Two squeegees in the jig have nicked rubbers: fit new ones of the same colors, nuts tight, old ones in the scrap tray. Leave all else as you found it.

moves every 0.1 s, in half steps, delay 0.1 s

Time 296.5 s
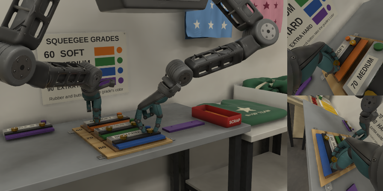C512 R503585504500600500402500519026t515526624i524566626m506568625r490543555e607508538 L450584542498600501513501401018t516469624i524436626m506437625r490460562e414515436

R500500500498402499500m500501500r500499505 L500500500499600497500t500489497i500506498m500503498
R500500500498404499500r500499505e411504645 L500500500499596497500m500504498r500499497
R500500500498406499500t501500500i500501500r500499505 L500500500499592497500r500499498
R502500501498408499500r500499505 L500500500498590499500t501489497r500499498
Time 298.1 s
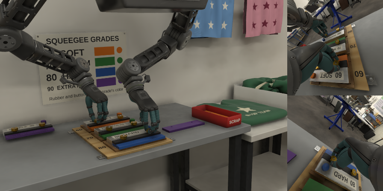C512 R503585505500600500554500416017t515531624i524564626m506562625r490540563e538507590 L451584542500600501420499559017t516469624i524437626m506437625r490457555e392497492

Rt500506498i499494498m500498499
R503500499r500501497
R504498500
Rm500498500r500501498
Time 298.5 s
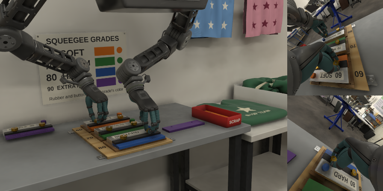C512 R503585505500600500554500416017t515530624i524563625m506561624r490541559e538507590 L451584542500600501419499559017t516469624i524437626m506437625r490456556e392497492

hold
Rt502509498r500501498
Rt502510498i499494499m500497499
Rt502512497i499493498r500501499
R503500499500512500500 L500500500500488500500t500496499i500502499m500501499
R503500499500534500500 L500500500500466500500t501500500i500501500m500501500
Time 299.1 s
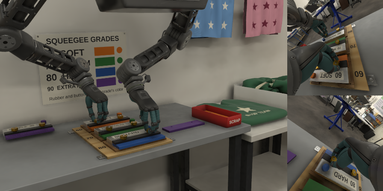C512 R503585505500600500554500416017t515530624i524563626m506561625r490543556e538507590 L451584542500600501419499559017t515469624i524437626m506437625r490456556e392497492

R503500499500564500500t502511497 L502500501500434500500t500502500i500498500m500498500e476498446
R503500499500596500500 L502500501500404500500t500504500i500496500m500496500
R503500499500612500500 L501500498502388501500t500506500i499494500m500494500r500501502
R503500499499614502500 L500500496500388500500m500496500r500502506
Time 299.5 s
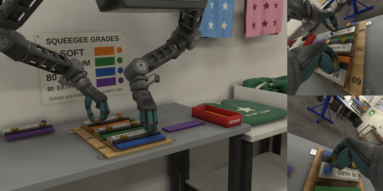C512 R503585505500600500517500402017t514530624i524562625m507561625r490543556e552508591 L451584542499600500403499522022t515471624i524434626m506435625r490456556e388497482

R503500499499608502500 L501500498501394498500t500502500i500498500r500503507e495506404
R503500499500600500500t505511497 L500500500503402499500r500502506e510518406
R501500498500594500500 L502500497503408499500i500501500
R501500498500592500500 L501500498502410501500r500500502
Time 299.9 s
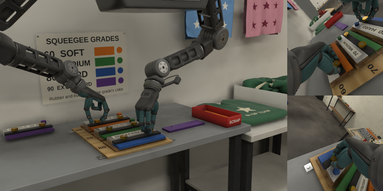C512 R503585505501600500446500416017t514530624i524562625m507562625r490543556e579509582 L451584542499600500413499451030t515476624i524430626m506431625r490460564e386498463

R501498498501592503500 L502500501500408500500
R501500498501594503500 L503502499500406500500r500500501
R501500498502598501500 L500500500502402501500
R501500498500602500500 L498500499501398503500
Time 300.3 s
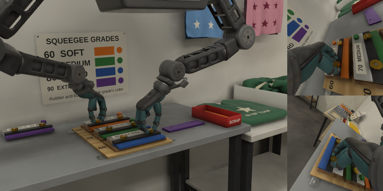C512 R503585505500600500407500464017t515530624i524562625m507561625r490543556e599510560 L451584542500600500458500409030t515476624i524431626m506431625r490460566e397507446

R499500497502608501500e538484329 L497500498501392503500t500495500i500506500m500504501
R499500497502616501500 L498502499501384503500
R499498497502612501500e491484340 L498502496501390503500t500495500i500507500m500505500
R501498498502592501500 L499502497501408503500t500498499i500502499m500501499
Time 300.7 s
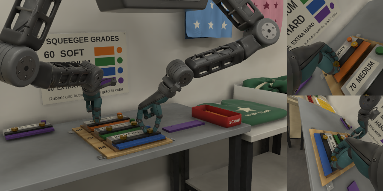C512 R503585505500600499406501535017t515530624i524562625m507561625r490543556e607507528 L450584542501600501530500405023t515473625i524435626m506434626r490460566e424519434

R500500500502552501500t502506499i499496499m500498499 L497500501500448504500t501495499i500503499m500502499r500500499
R500500500502498501500t499500500i500499500m500499500 L499500502498502503500t501490497i499504498m500503498r500500497
R497500501501448498500t500497500i500501500m500501500 L499500502499554502500t501491498
R497500501501408498500t500495500i500503500m500503500 L499500502500592500500t501493498m500502499r500500497e365466500
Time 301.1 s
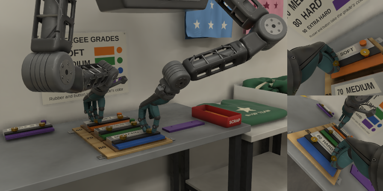C512 R504585504500600500426500567018t515530624i524564626m507562625r490543556e605505513 L450584542499600501563501422018t515471624i524438625m506436625r490460565e441523434

R498500499500390500500t500494500i500505500m500507500r500499502e508516654 L500500500500610500500t500493498r500500497
R499500502499390502500t500497500m500507499r500499505 L499500502498612499500t500492498i500505499m500503499
R501500503500394500500i499503500m500505500r500498506 L500500500498608499500t500491498r500499497
R499498502500400500500m500501500r500498506 L500500500498602499500i499505499
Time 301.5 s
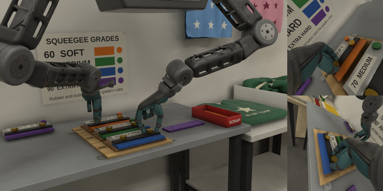C512 R503585504500600501400500505029t515525624i525569626m507569625r490542558e607508540 L451584542499600501500501400018t515470624i523438625m506437624r490460561e413515437

R501498503498404499500r500499505 L500500500498598499500t500490497m500504499r500499497
R502500501498406499500 L499500502499596497500i499505498
R501502503498406499500 L497500501499594497500
R499502502498408499500 L497500501498592499500r500499499
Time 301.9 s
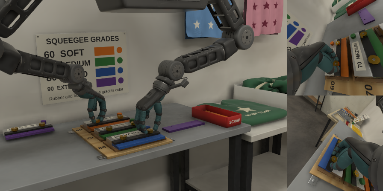C512 R504584504500600501419500442030t515525624i524570626m507570625r490540565e594510567 L451584542499600501437500422017t515470624i523439625m506437624r490458557e391503452

R497500501499406497500 L499500502498596499500e480476588
R498500499499400497500 L500500500498602499500
R498500499498394499500t500504500i500494499m500495500 L502500501498608499500
R499500502498386499500 L502500501498614499500
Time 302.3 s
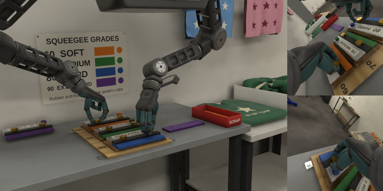C512 R504585504500600501462501407030t515525624i524570626m507570625r490540566e571509586 L451584542499600501405499468017t515470624i524438625m506437624r490458556e386497470

R498498499501388498500i500494500m500495500 L502498501498612499500
R498498499501406498500t500503500i500496500m500495500 L502498501498594499500
R501500498501444498500t500503500i500501500m500501500 L502498501498558499500t500494499i500503500m500502500
R500500500499498497500t500501500i500499500m500499500 L502498501498504499500t500499500i500501500m500501500e501496510
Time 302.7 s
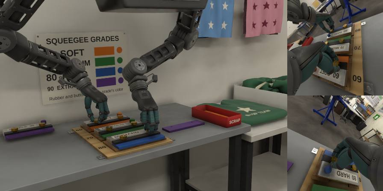C512 R503585505499600500542501409020t515528624i524563625m507564625r490540566e544507591 L451584542499600501411499546017t515470624i524438625m506437624r490458556e390498487

R500500500500548500500t500505499i500498500m500497499r500500499 L503500499500454500500t500502500i500499500m500498500e483496466
R501500498500590500500t501509498i499495499m499494498r500500497 L503500499500412500500t500503500i500496500m500496500
R501502498500610500500t501510497i499495498 L501502498500390500500t500503500i500496500
R501500498500616500500t502511497i499494498m500493497r500500497 L499500497500384500500
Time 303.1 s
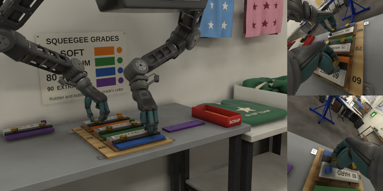C512 R504585505500600501521501402018t514530624i524562625m506564625r490540564e551508591 L451584542499600501404499526022t515472624i524436625m506435625r490458556e388497483

R498500499499612502500m500493498r500500497 L501500498500388500500t500502500i500498500m500498500r500501504e493506400
R500500500499604502500 L502498501503398499500i500498500r500502506e508516405
R500500500499594502500i499495499r500501497 L503500499503406499500i500498500m500498500r500502506
R500500500502590501500 L500500500502410501500r500501505
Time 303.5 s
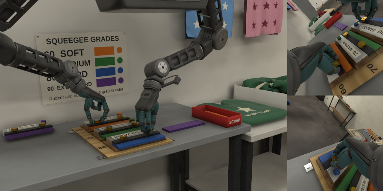C512 R504585504501600500447500415017t515530624i524561625m506563625r490540560e579509582 L451584542499600500412499452028t515475624i524432625m506432625r490459560e386499463

R500500500502592501500 L502500501502408501500i500499500
R500500500502596501500r500501498 L503500499502406501500r500500502
R500500500502598501500 L501502498502404501500
R500500500502600501500e559488344 L497502501502400501500r500500501
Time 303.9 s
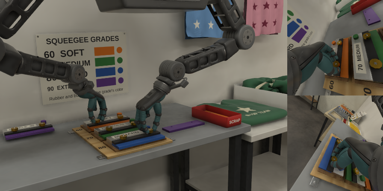C512 R503585504501600499407500463017t515530624i524561625m506563626r490542558e599510560 L451584542500600500457500410029t515475624i524431625m506431625r490460565e397507446

R500500500502606501500r500501499 L497502501501394503500t500496500i500504500m500504500
R500500500503614499500e514484329 L497500501501384503500
R502500501503612499500 L499500497501386503500i500505500m500504500
R502500501503594499500 L499500497501406503500t500502500i500505500m500504500
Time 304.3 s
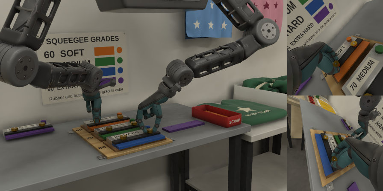C512 R503585504500600499406501533017t515530624i524561625m506563626r490543556e607507529 L450584542500600501527500404024t515473624i524434625m506434625r490460566e423519434

R502500501502566501500 L498500499498436503500m500504500
R499500502500534500500 L498502499498466503500t500497500i499501500m500501500
L500502500499488502500t501491499i499502499m500501499r500500497
R500500500501502498500 Lt501488497i499504498m500502498
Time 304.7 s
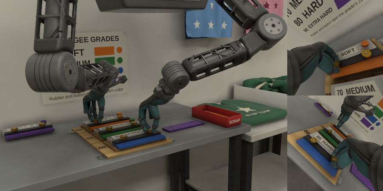C512 R503585504500600499432500573017t515530624i524561625m506563626r490543556e604505510 L450584542499600501569501428021t515473624i524437626m506438625r490460566e445524435

L500500500t501494499i499503499m500501499r500500497
Lt501494499i499505499m500502500r500500497
R502500501500498500500t501509498m500495498 L500500500500502500500
R500500500500482500500t500504499i500498499m500498499 L500500500500518500500r500500497
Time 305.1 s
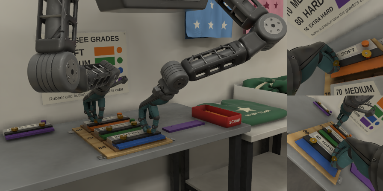C512 R503585504500600500432500574017t515530624i524561625m506563626r490543556e604505510 L450584541499600501570501428018t515470624i523436625m506438624r490460562e445524435

R500500500500458500500t500499500i500501500m500501500 L500500500500542500500t501493498m500502499r500499497
R500500500500424500500t500497500i500503500m500503500e524510601 L500500500500576500500
R499500502500398500500t499495500i500505500m500505500 L501500503500604500500
R498500503500388500500t499495500i500507500m500506500r500499504 L501500503498612499500t500493498i499506498m500502499r500499498
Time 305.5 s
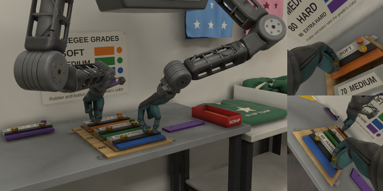C512 R504585504500600500415500553020t516529624i524563625m506565626r490543556e606506519 L450584541499600501548501412017t516470624i523436626m506438624r490459558e435521433

R499498502499390502500t500497500i500505500m500503500r500498506e479516667 L502500501498608499500t500491498m500503499e340442548
R502498501499396502500t500499500i500502500r500498507 L502500501499604497500t500489497i500506498
R501500503498400499500r500499505 L500500500499600497500r500499499
R500500500498404499500r500499503 L500500500499596497500
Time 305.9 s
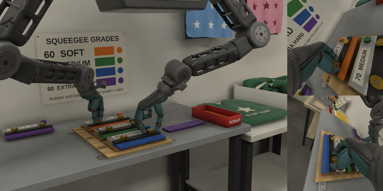C512 R503585504500600501402500481030t515524624i524569625m506570626r490541562e604509551 L451584542498600501475500403017t515470624i524437625m506439624r490458557e404511441

R499500502498406499500r500500502 L500500500499594497500
R502500501498408499500 L499500502498592499500e443452594
R500500500498406499500r500500501 L499500502498592499500
R499500497498400499500 L502500501498598499500
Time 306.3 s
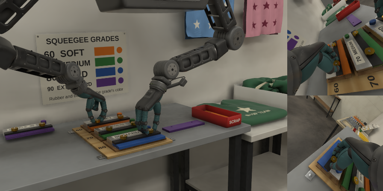C512 R503585505499600501433500425030t515524624i524569625m506570626r490541565e587510576 L451584542499600501421500438017t515469624i524437625m506438624r490457556e387499459

R498500499499394497500t500503500i500496500m500496500 L500500500498606499500
R499500502499388497500t500504500i500495500m500494500 L503500499498614499500
R500498500499382497500t500504500i500495500m500494499 L503500499497618501500
R500498500499396497500t500504500i500495500m500495499 L503498499497604501500
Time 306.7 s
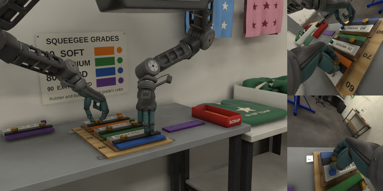C512 R504585505499600501498501400025t515527624i524566625m506566626r490540566e559508590 L451584542499600502400499504017t515469624i525437625m506438624r490457556e387497476

R498498499499420497500t500503500m500499500 L503498499497578501500t500492498
R501500498501472498500t500504500i500499500 L503500499498528499500t500497499i499503499m500501499
R500500500500522500500t500503499i499497499m500498499 L502500501500478500500t500501500i500499500m500499500
R503502499500572500500t500506498i499494498m500496498r500500497 L500500500500428500500t500502500i500497500m500497500
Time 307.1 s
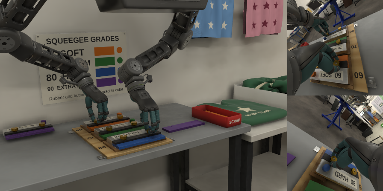C512 R503585505500600500549500413019t515530624i524564626m506564626r490540566e539507591 L451584542500600501416499554017t515470624i524437625m506438624r490457556e391498490

R501502498500602500500t501507498 L501500498500398500500t500504500i500495500m500495500e471496412
R501500498500612500500t502508498m500496499r500500497 L499500497500388500500m500496500
R501498498499610502500t503509498i499495499m500496499r500500497 L500500500500390500500
R501498498499604502500t503510498 L502500501501396498500m500498500r500502504e500508407
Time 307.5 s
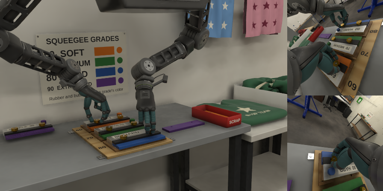C512 R504585505500600501492501400018t514530624i524563625m506562625r490540563e561508590 L451584542499600500400499498026t515474624i524432625m506433624r490457556e387498475

R501500498499598502500t503511497i499493498m500495498r500500497 L503500499503402499500t500501500r500503506e517522405
R499500497499594502500r500501497 L502500497502406501500m500498501r500502507
R499500497500594500500 L501500498502408501500t500501500i499499500r500500506
R501498498500594500500r500501498 L502498501503406499500r500500504
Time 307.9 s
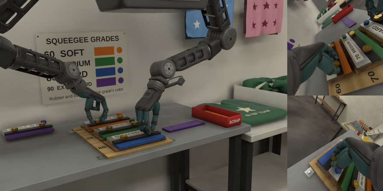C512 R503585505501600500431500428017t514530624i524562625m507562625r490541559e586509576 L451584542499600500424499435028t515475624i524431625m506431625r490460562e389501457

R501498498502596501500 L502500501502404501500
R501498498502600501500t504511497r500501498 L500500500502400501500
R499500497502602501500 L500500500502398501500t501499500i500502500m501502500
R499500497502610501500e530484329 L498500499501390503500t501496500i500504500m501505500
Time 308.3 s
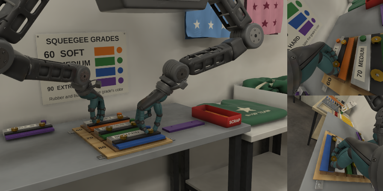C512 R504585505501600499401501485017t514530624i524562625m507562625r490542557e603509550 L451584542500600500479500402030t514475624i523430625m506430625r490460566e405511441

R499498497502616501500 L497500501501382503500i500504500m500505500
R501498498502606501500 L498500499501394503500i500504500m500505500
R501498498502584501500i498494498m499496499r500501500e477490388 L498500496501416503500t500502500i500504500m500504500
R498498499502536501500t501504499i499497499m500498499 L496500500500464504500t500501500i500499500m500501499
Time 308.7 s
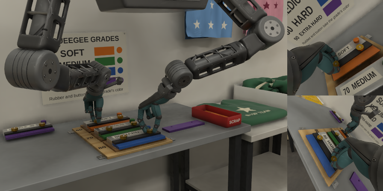C512 R504585504501600499413501549017t515530624i524562625m507562625r490542556e606506518 L450584542501600500545500411023t515473624i523434625m506435625r490460566e436522433

R498498499502484501500t500499500i500499500m500500499r500499500 L500500500501516503500t500496500i500500499m500502499
R497500501500434500500t500497500i500502500m500502500r500499500 L499500502499568502500t501491498i500502499m500504498r500500497
R498500499500400500500t499495500i500504500m500504500e517512631 L499500502500600500500t501489497i499504499m500505498e351464504
R497500501500388500500t500495500i500506499m500506500r500499503 L499500502500612500500r500500497
